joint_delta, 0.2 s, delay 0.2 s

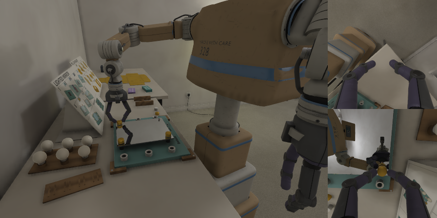R joints 85 28 -101 86 -76 -4 159, 414 -240 70, 0 -1 -100, 98 -19 0, 22, tips 0 -20 146, 0 19 146. L joints 113 72 -113 141 -84 4 17, 243 382 171, 0 0 -100, 77 64 0, 30, tips 0 24 146, 0 -23 147. Torso joints 548. Base. Camera 545 479 425, -41 -82 -39, -90 45 1

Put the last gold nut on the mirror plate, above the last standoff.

R583515422595538548368514t500493500i500507500 L500500500501500499501499i500500500 B500500500
